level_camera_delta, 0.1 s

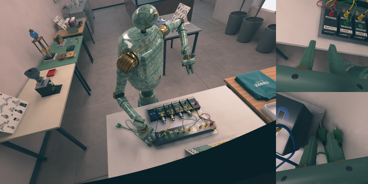R -18 957 364, 36 87 -33, -68 1 -73, 21. L 392 776 906, 12 64 -76, -99 0 -16, 26. Base. Camera 985, -9 73 68, 99 13 0

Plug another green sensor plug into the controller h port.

R502505498 L500500500
